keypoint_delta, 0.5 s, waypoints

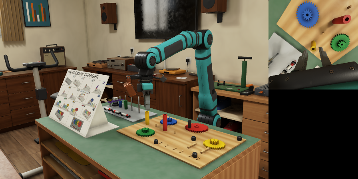R 48 345 1174, 0 100 0, 11 0 -99, 34. Camera 446, -1 22 98, 100 4 0

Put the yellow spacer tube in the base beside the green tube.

R500538500
